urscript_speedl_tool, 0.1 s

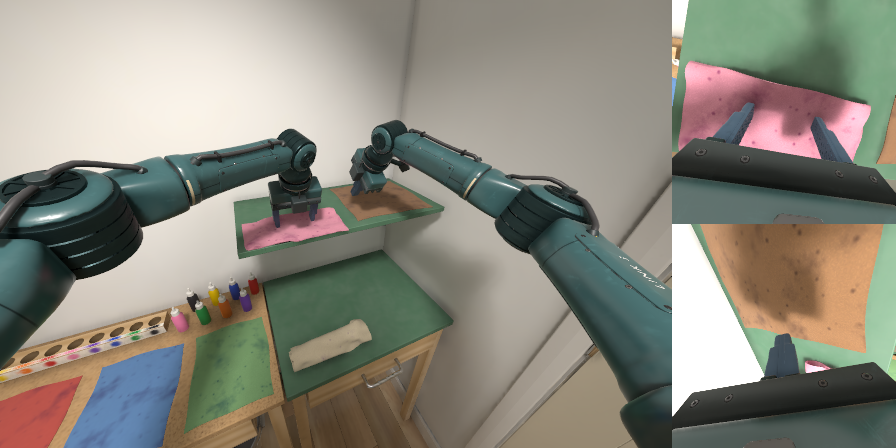R 57 248 622, -28 80 53, 30 60 -74, 0. L -107 281 511, -15 91 39, 93 0 37, 80. Base. Head -12 30. Camera 1460, 0 50 87, 100 0 0

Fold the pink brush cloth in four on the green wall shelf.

speedl(in_tool([0.000, 0.000, 0.000, 0.00, 0.00, 0.00]), a=5) # right
rq_move(254) # right
speedl(in_tool([0.001, 0.001, 0.012, 0.00, 0.00, 0.00]), a=5) # left
rq_move(69) # left
set_base([0.000, 0.000, 0.00])
set_head([0.00, 0.00])
